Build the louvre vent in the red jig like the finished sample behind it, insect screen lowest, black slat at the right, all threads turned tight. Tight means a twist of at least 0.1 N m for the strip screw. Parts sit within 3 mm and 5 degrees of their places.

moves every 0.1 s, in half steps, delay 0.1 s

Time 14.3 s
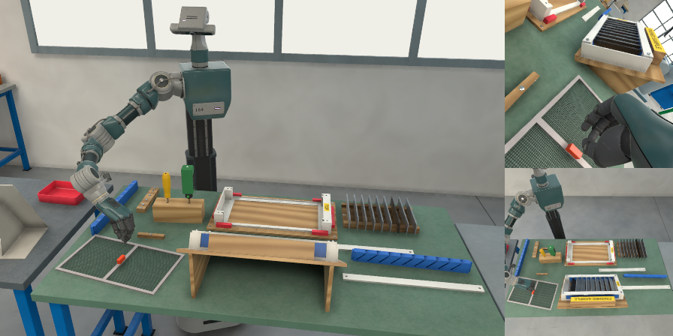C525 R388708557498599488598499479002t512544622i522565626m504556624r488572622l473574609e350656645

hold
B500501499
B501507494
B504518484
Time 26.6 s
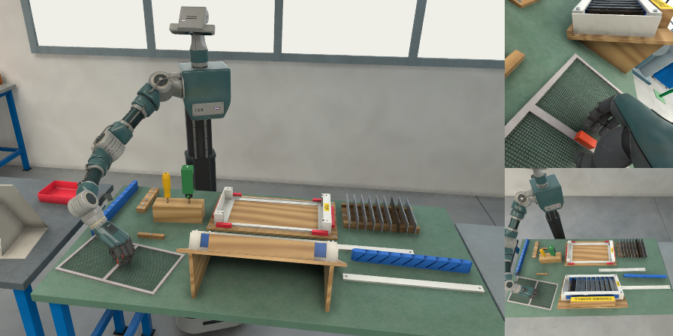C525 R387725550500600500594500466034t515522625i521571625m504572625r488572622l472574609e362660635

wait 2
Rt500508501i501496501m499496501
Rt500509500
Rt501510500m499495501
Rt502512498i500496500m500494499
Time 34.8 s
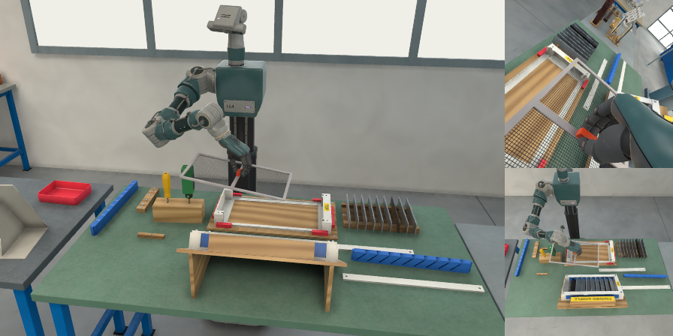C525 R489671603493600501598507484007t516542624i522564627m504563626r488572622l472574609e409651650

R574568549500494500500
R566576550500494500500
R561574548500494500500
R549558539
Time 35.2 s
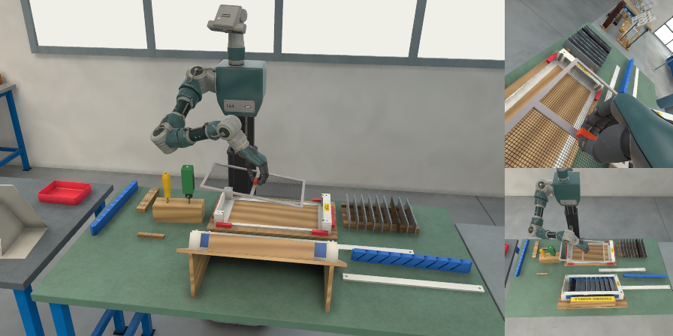C525 R502686612493600501599507489007t516542624i522564627m504563626r488572622l472574609e415660652

R536540527500496500500
R518520515
hold
hold
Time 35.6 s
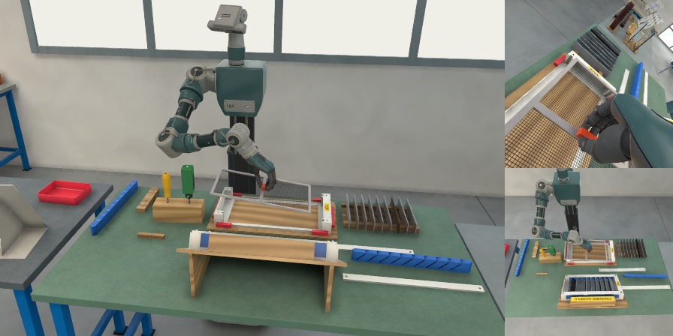C525 R507691616492600501599508490007t516542624i522564627m504563626r488572622l472574609e418663653

hold
hold
hold
R503500501
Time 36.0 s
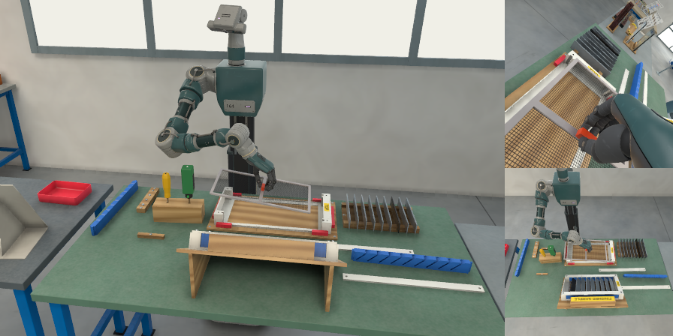C525 R507691616493600501599507490007t516542624i522564627m504563626r488572622l472574609e418663653

hold
hold
hold
R520510514501500502500
R537524525500502504500
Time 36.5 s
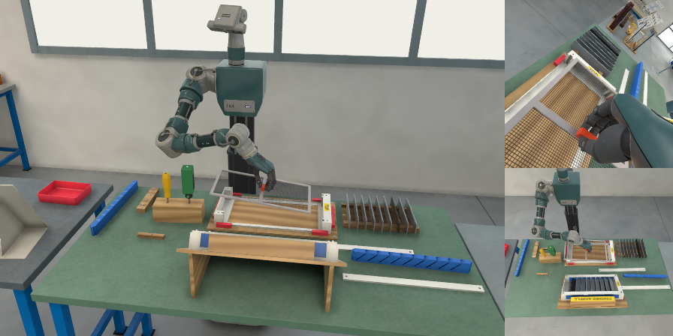C525 R507691616493600501599507490007t516542624i522564627m504563626r488572622l472574609e419663653

R551534532500502504500
R550536530500500504500
R536542523
R523544511
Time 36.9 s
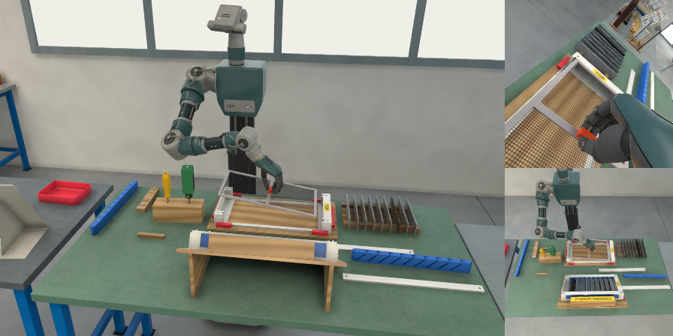C525 R516699622489599501599511490007t516542624i522564627m504563626r488572622l472574609e425667654

R514544503497500499500
R512544504496500500500
R508542504492500496500
R506538504493500492500
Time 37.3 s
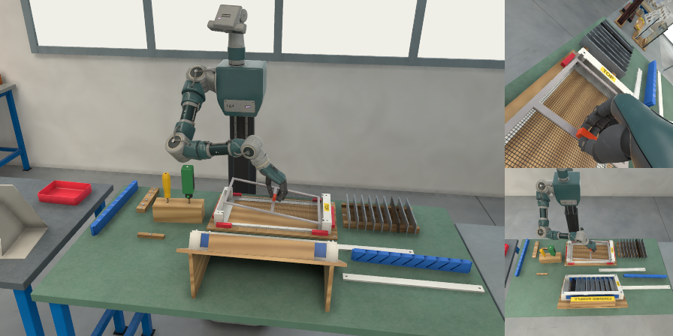C525 R519708622489599499599511490007t516542624i522564627m504563626r488572622l472574609e427671657

R500536504494500489500
R497532503496500489500
R496528501495500487500
R497526503497500486500
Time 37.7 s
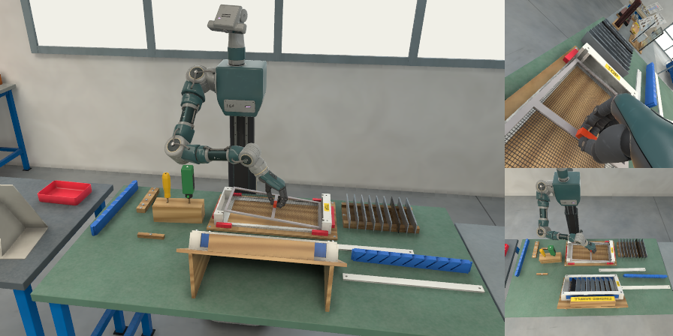C525 R519716622497600496599503489007t516542624i522564627m504563626r488572622l472574609e423675662

R498524505498500488500
R498520505498500490500
R500514506500500494500
R502510506503500497500
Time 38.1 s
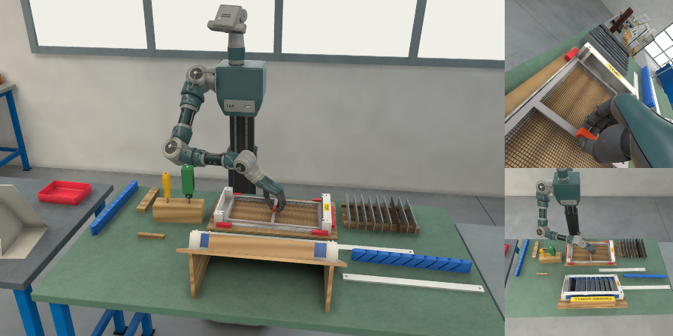C525 R518720623505600494599494489007t516542624i522564627m504563626r488572622l472574609e421678666

R503508501506500500500
R502508499508500499500
hold
hold
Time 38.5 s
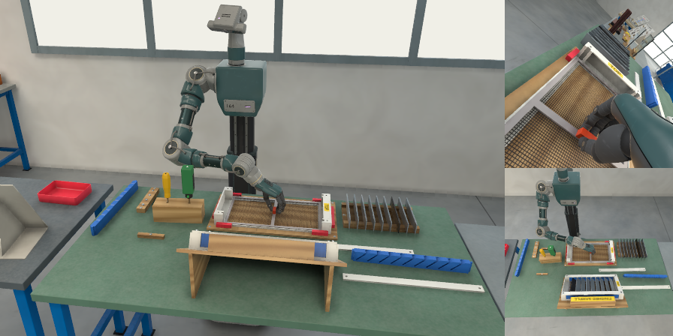C525 R518722623506600498599494489007t516542624i522564627m504563626r488572622l472574609e421678666

hold
R503504501t500508497i500496499m500496499
Rt500501500i500500501m500499500
Rt500499500i500501500m500501500r500501500l500501500
Rt500499500i500502500m500502500r500502500l500502500
Rt500498500i500502499m500502500r500503500l500503500
Rt500497500i500503500m500503500r500504500l500504500
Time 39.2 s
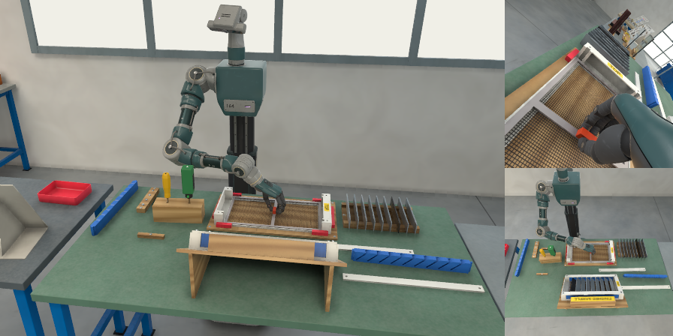C525 R518722623506600498599493489010t517541624i522566627m503566627r488574622l472576610e421678666

Rt499486500i500506499m500507499r500508500l500508500
Rt498483500i499502499m500504499r500505500
Rt498482500i499499499m500501499r500502500l500503500
Rt498485500m500497499r500498500l500498500
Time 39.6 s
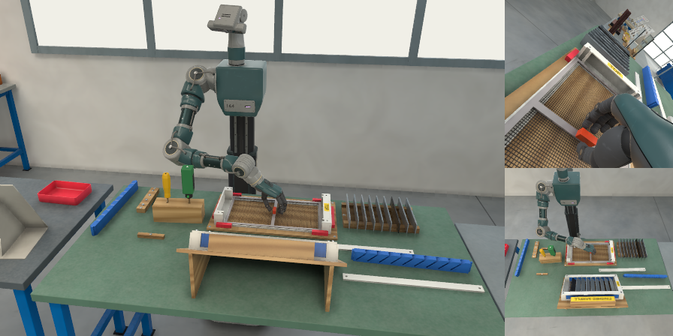C525 R519722623506600498599494489026t515529623i521569626m503570626r487580622l472583610e422678666

Ri500498500m501496500r500496500l500497500
Rt499492501r500495500l500496500
Rt500495501i500499500m500499500r500495500l500496500
Rt500497502r500496500l500495500
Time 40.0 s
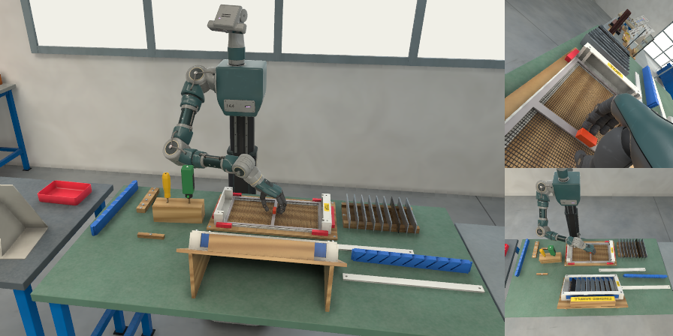C525 R519722623506600498599494489030t514522623i521567626m504567626r488575622l472579610e422678666

Rt500498502r500496500l500495500
R499504503t500499502r500496500l500496500
R499500503t500493501i500506500m500506500r500502500l500503500
R499476503t500492500r500502500l500503500
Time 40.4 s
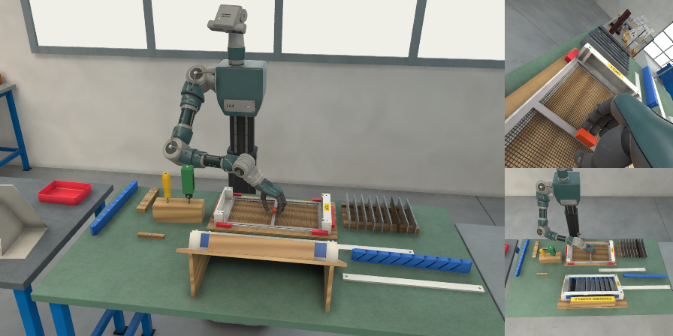C525 R518721623506600498599494489031t514522625i521568626m504568625r488571622l472575610e422678666

R499446503l500501500
R491414504t500500499
R474408510t501504500
R439434519501500502500t501505500
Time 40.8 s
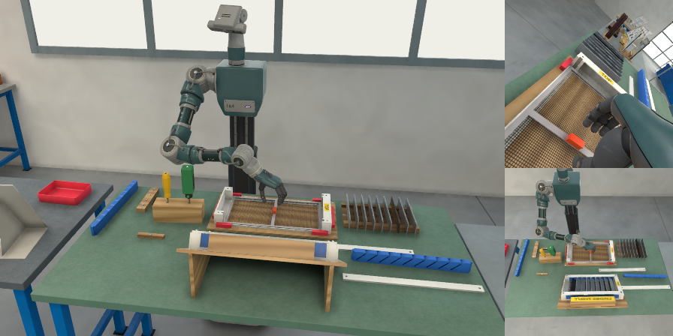C525 R516707623506600498599494489040t515517624i521573626m504573625r488573622l472576610e418674663

R407470531t500503500
R389490533
R387494534501502502500
R389496533
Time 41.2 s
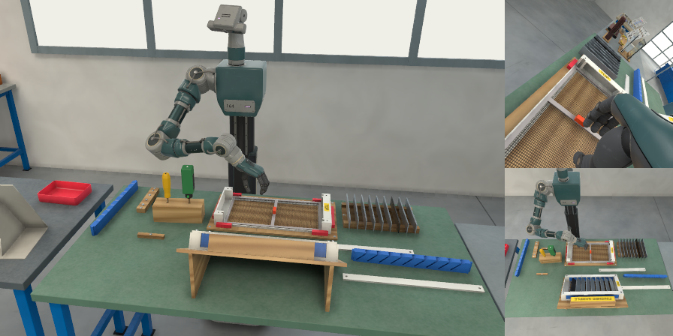C525 R495702629506600498599494488038t515520625i521573626m504573625r488573622l472576610e399671671

R390496532
R390496532503500501500
R390496532
R390496532501502502500
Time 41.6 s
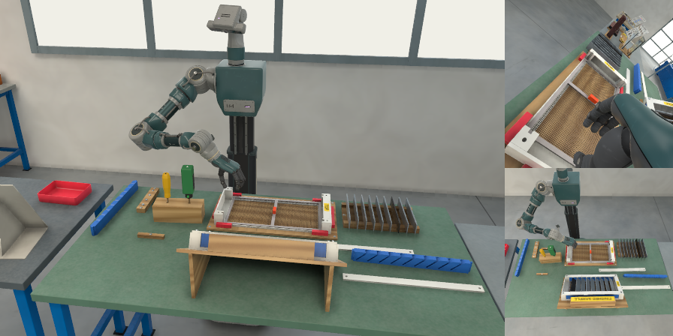C525 R471701636505600499599495488038t515520625i521573626m504573625r488573622l472576610e381665685

R390496531
R390496531
R389496529503500503500
R388496525
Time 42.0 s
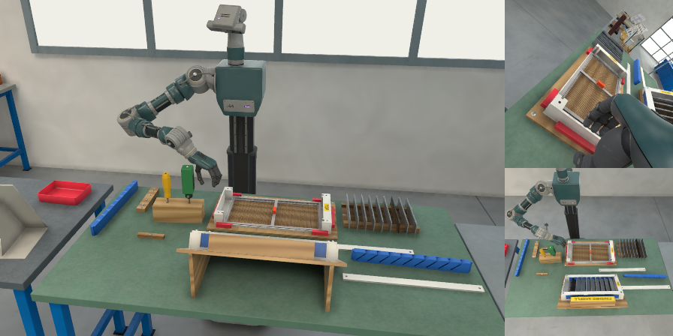C525 R448700642504600498599496487038t515520625i521573626m504573625r488573622l472576610e367654702

R388496521501502502500
R386496515501502502500
R385496513
R386496510501502502500
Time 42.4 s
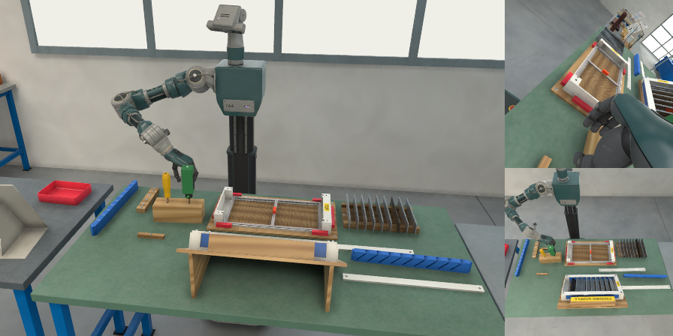C525 R424699645504600499599496486038t515520625i521573626m504573625r488573622l472576610e359640716

R386496510
R386496510501502504500
R386496509501502504500
R386496509
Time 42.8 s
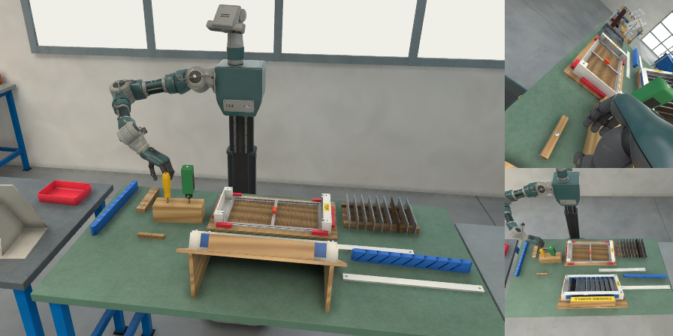C525 R400699647502600499599498484038t515520625i521573626m504573625r488573622l472576610e357629723

R384496509501502502500
R386496509501502504500
R386496510
R388494508501502502500
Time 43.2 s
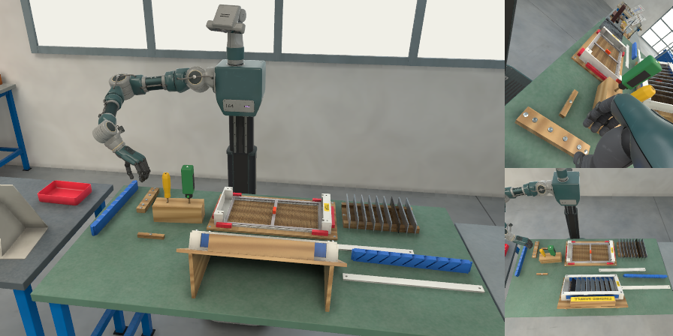C525 R376698648501600499599499483038t515520625i521573626m504573625r488573622l472576610e357625726

R394494508501502502500
R417494507501502504500
R445496506
R474496504
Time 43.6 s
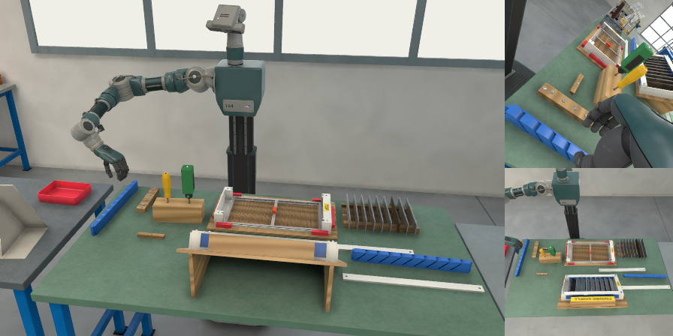C525 R357697649500600500598500482038t515520625i521573626m504573625r488573622l472576610e357627724

hold
R503500501
hold
R503504497
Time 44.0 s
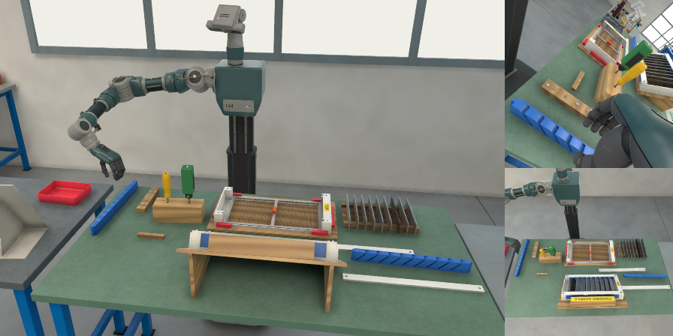C525 R356697649500600500598500482038t515520625i521573626m504573625r488573622l472576610e357628724

R506520483500502500500e502524478
R511542466e506540466
R515562449500502500500
R518574444500502500500
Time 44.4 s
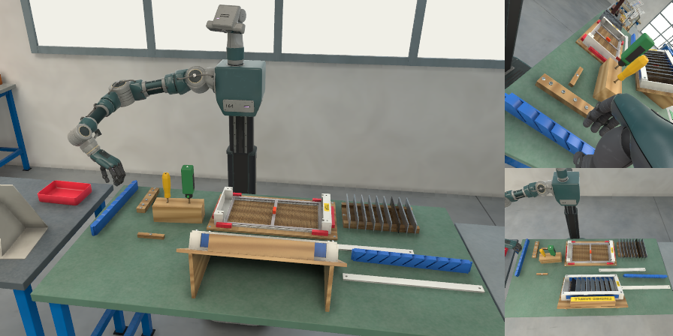C525 R357705643500600500598500481038t515520625i521573626m504573625r488573622l472576610e358635718

R515574456
R510566475
R505552490
R504538499
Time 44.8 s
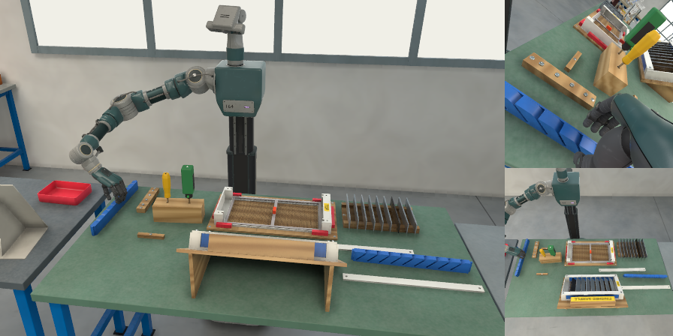C525 R359719636501600500598499480038t515520625i521573626m504573625r488573622l472576610e362645709

R503520501
R503506503
hold
R503498503500502500500
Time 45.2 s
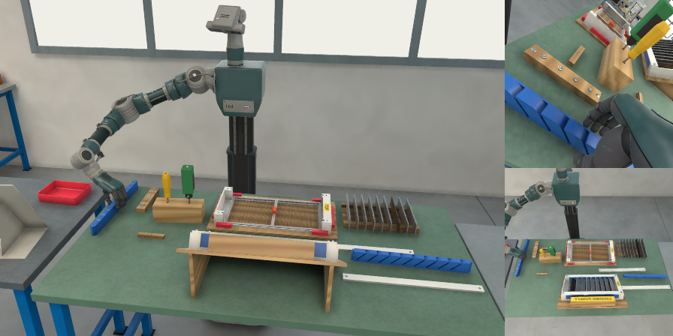C525 R359722636501600500598500480038t515520625i521573626m504573625r488573622l472576610e362647709

R503498501
hold
Rt501510500i500492500m500491500
Rt502517500i501492501m500492502
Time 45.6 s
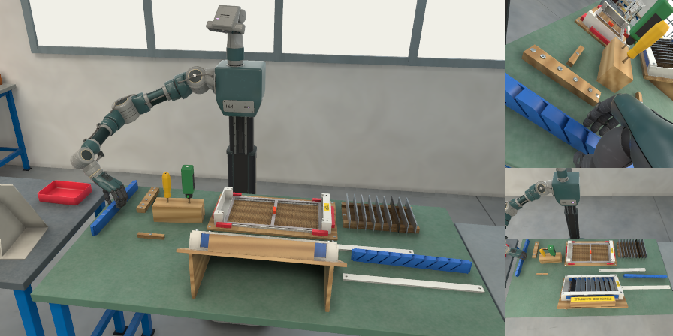C525 R359722636501600500598499479034t515522625i521571626m504571625r488573622l472576610e362647709

Ri500492500m500491501
Ri500491499m500490499
Rt500509499i499490498m500488497
Rt500514497i499489498m501487497
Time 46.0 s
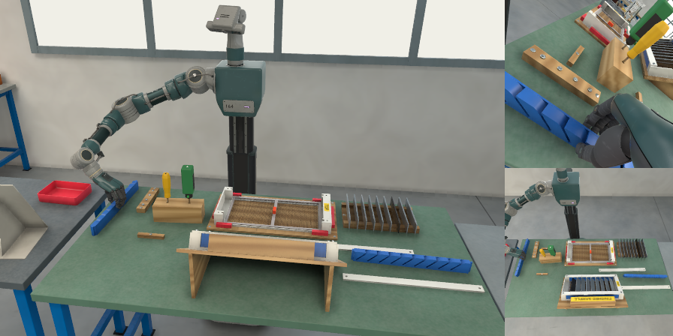C525 R360722636501600500598499479016t516532626i521563626m503562627r488573622l472576610e362647708

Rt501521494i499489498m501487496
Rt501524493i500488497
Rt500525492
hold
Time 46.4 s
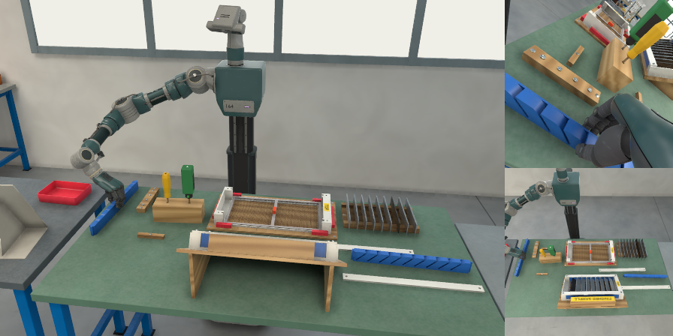C525 R359721636501600500598499479014t516532626i522562627m504561628r488573622l472576610e362647708

hold
R503496503
R503474503
R503448507
R507416519498498501500
R518404536500494500500
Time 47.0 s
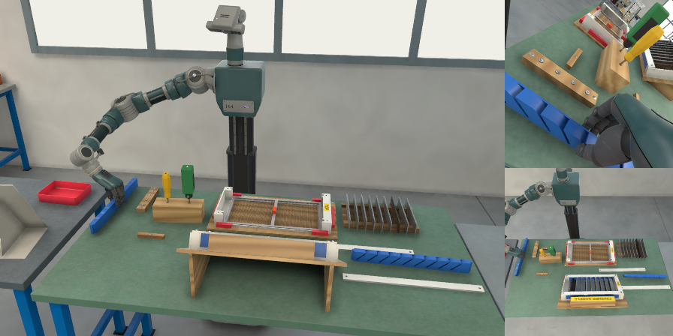C525 R359715637500600500598500479014t516532626i522562627m504562628r488573622l472576610e360642713

R541420559500482500500
R565448576500470500500
R579470586500462500500
R583478584499460498500
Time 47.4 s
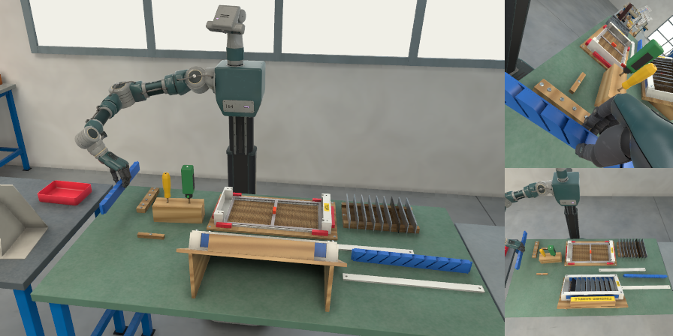C525 R368701649500600500600500494014t516532626i522562627m504562628r488573622l472576610e357628724

R584482586501460497500
R584482582501460497500
R591482571502460499500
R598484557500460500500
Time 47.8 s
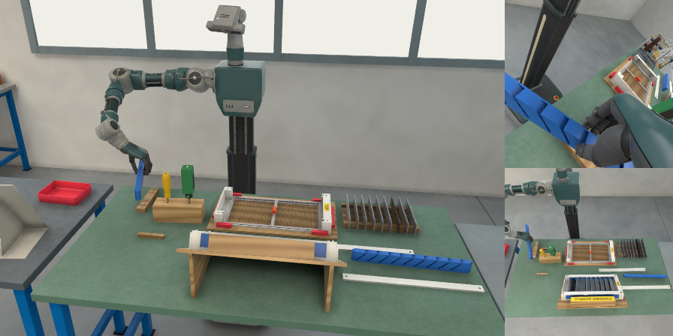C525 R385698666500600500597500522014t516532626i522562627m504562628r488573622l472576610e356617730

R609484534499460498500
R614486515499460498500
R618488496502462499500e502588448
R617488488500464500500e512604429
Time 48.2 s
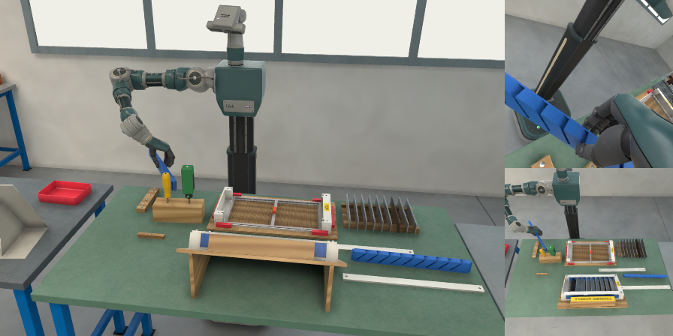C525 R407695672500600500587500549014t516532626i522562627m504562628r488573622l472576610e357627725

R618488484500464500500e523612414
R618490486500466500500e538610402
R620488483500466500500
R619490481500466500500
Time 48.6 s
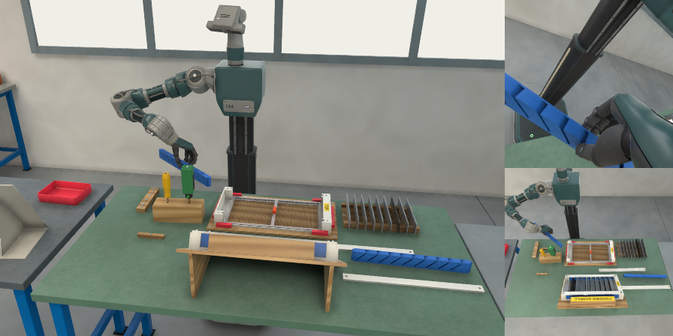C525 R431693669499600500572500569014t516532626i522562627m504562628r488573622l472576610e364650705

R618490477499468498500
R616492474499470498500
R615492470500472500500e585524380
R614494468500472500500e590504381
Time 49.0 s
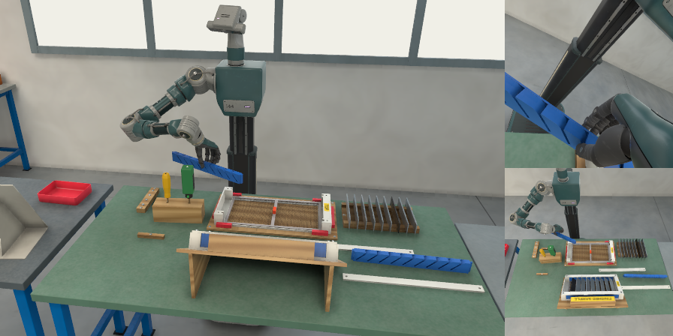C525 R455692664500600500555500584014t516532626i522562627m504562628r488573622l472576610e382662680

R613494466500472500500e589484385
R613494466499472498500e598484397
R613492464497474499500e603468404
R611494467497474499500e610472418
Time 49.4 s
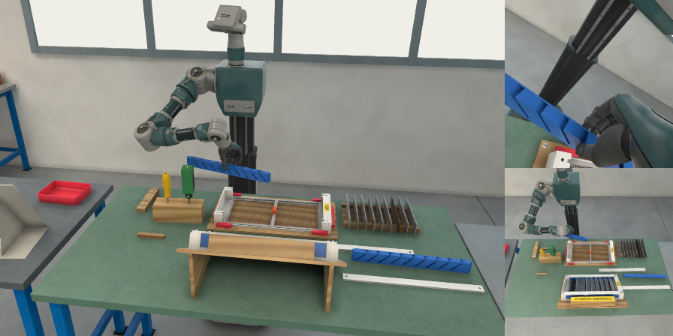C525 R478691656499600500537500593014t516532626i522562627m504562628r488573622l472576610e403658657

R611494467500474500500e614462427
R608494468500474500500e614458438
R586494474499478498500e591452451
R560496484497484499500e563460468
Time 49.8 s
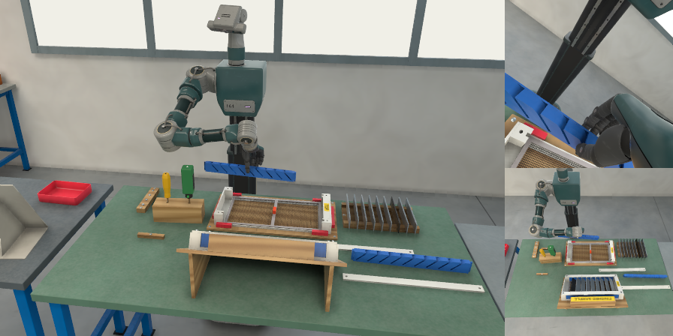C525 R500690649499600500519500598014t516532626i522562627m504562628r488573622l472576610e425650645

R529496491e532474484
R510496498e511488494
hold
hold
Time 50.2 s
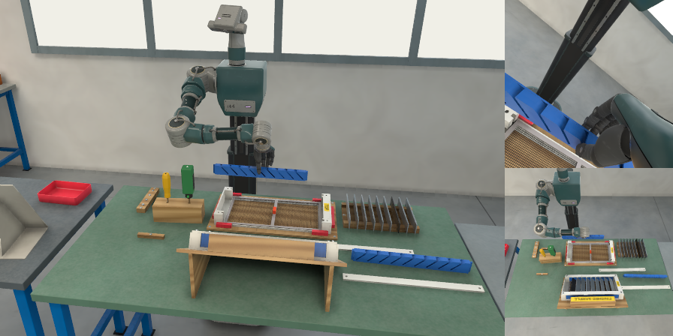C525 R506689647499600500514501599014t516532626i522562627m504562628r488573622l472576610e429647642

hold
hold
R527514498
R554532495502500499500
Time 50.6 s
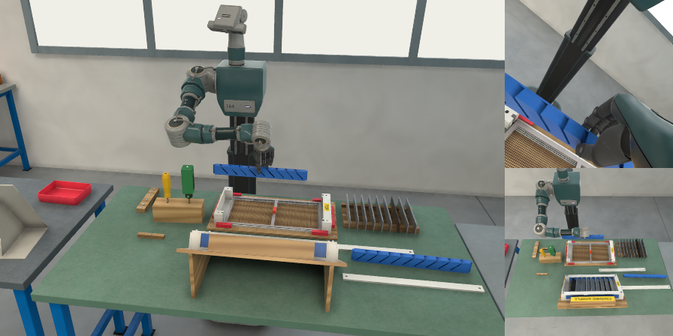C525 R506689647499600499515501599014t516532626i522562627m504562628r488573622l472576610e430647642

R579550494503500501500e578506497
R583556493e583506499
R559556493e562512505
R526548496e531520510
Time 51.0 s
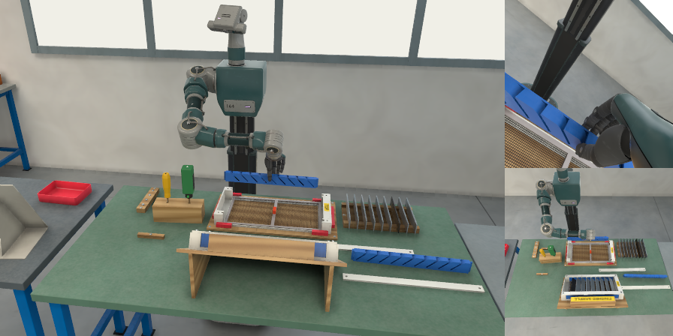C525 R521700645499600501515499599014t516532626i522562627m504562628r488573622l472576610e446650643

R504532500e511512507
R499516503
R500506504
R501504508
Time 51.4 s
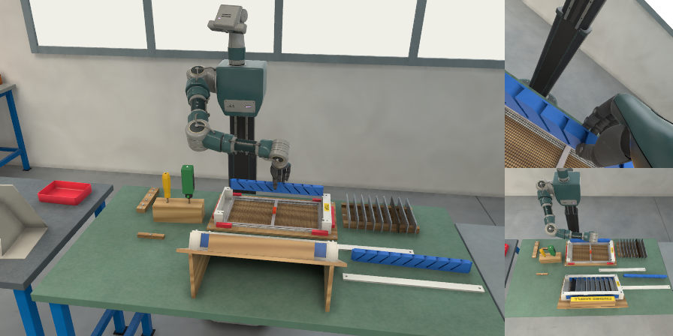C525 R522706645499600501515499599014t516532626i522562627m504562628r488573622l472576610e447651644

R502502510
R502500510
R505502507
R508504504499500498500
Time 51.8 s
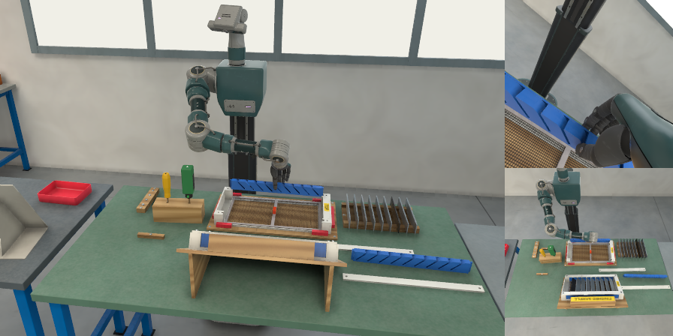C525 R523707646499600501515500599014t516532626i522562627m504562628r488573622l472576610e447652644

R506506500
R503504497499500498500
R500502496
R500500496
